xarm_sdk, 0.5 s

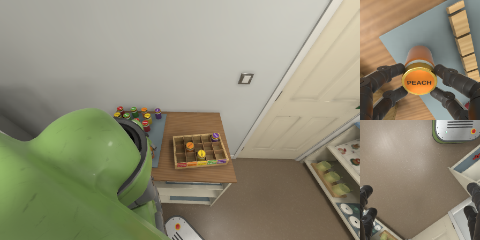R 379 -370 1065, 0 0 -100, 0 100 0, 126, tips 18 -74 147, 18 74 147, -18 74 147, -18 -74 147. L 269 477 954, 18 4 -98, -21 98 0, 39, tips 18 27 147, 18 -29 147, -18 -25 147, -18 23 147. Base. Head 42 47. Camera 91 53 1669, 51 46 -73, 67 -74 0
right.set_servo_cartesian([378.8, -370.3, 1065.1, 179.9, -0.1, -180.0])
right.set_gripper_position(850)
right.move_thumb(18.4, -73.8, 146.7)
right.move_index(18.4, 73.6, 146.7)
right.move_middle(-18.4, 73.6, 146.7)
right.move_ring(-18.4, -73.6, 146.7)
left.set_servo_cartesian([268.8, 476.6, 954.1, 179.9, 10.5, -168.0])
left.set_gripper_position(264)
left.move_thumb(18.3, 26.6, 146.9)
left.move_index(18.4, -28.6, 146.7)
left.move_middle(-18.4, -25.3, 146.8)
left.move_ring(-18.4, 23.1, 146.7)
base.move(0.0, 0.0, 0.0)
head.move(42.0, 47.1)

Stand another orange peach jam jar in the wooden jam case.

right.set_servo_cartesian([379.0, -369.8, 1065.2, 180.0, -0.1, -180.0])
left.set_servo_cartesian([269.9, 478.8, 982.3, 180.0, 10.4, -168.0])
left.set_gripper_position(134)
left.move_thumb(18.5, 11.8, 142.6)
left.move_index(18.4, -7.0, 140.4)
left.move_middle(-18.4, -5.5, 140.4)
left.move_ring(-18.4, 5.4, 139.9)
base.move(-0.1, 0.1, 0.0)
head.move(41.8, 47.1)
